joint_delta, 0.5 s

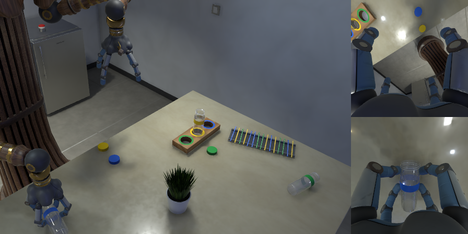R joints 58 69 -84 71 68 -89 -9, 754 -527 34, -1 0 -100, 93 36 -1, 64, tips 0 -41 177, 41 3 177, 6 43 177, -43 -6 177. L joints 26 112 -90 89 112 -91 154, 695 26 400, 0 0 -100, 0 -100 0, 195, tips 0 110 179, 110 0 179, 0 -110 179, -110 0 179. Torso joints 518. Base. Camera 1527 -1055 1123, -35 73 -58, 88 47 6

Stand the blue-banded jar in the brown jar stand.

R504521523524513465510485t500516494i477489490m488476490r524514490 L500500500501500500500500
